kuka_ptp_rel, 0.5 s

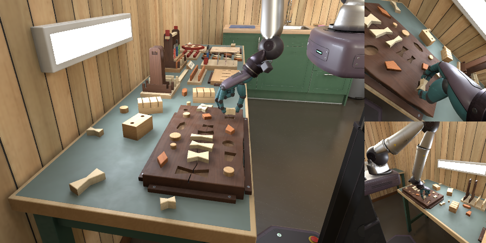R joints 51 64 15 133 -24 -42 -32, 352 -94 73, 0 0 -100, 99 11 0, 30, tips 15 25 124, 24 69 125, 7 69 125, -10 42 57, -22 41 52. Torso joints 888. Base. Camera 354 763 429, 18 -88 -43, -98 -19 -1

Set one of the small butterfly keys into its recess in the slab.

PTP_REL {A1 -0.57, A2 2.39, A3 -0.52, A4 -1.26, A5 0.45, A6 -1.23, A7 -0.29}
GRIP(15.3)
SET_thumb({thumb_x -0.7, thumb_y -4.7, thumb_z 1.0})
SET_index({index_x -0.5, index_y 2.7, index_z 0.1})
SET_middle({middle_x -0.3, middle_y 2.4, middle_z 0.5})
SET_ring({ring_x -0.8, ring_y -0.4, ring_z 1.7})
SET_little({little_x 0.4, little_y -0.4, little_z 1.4})
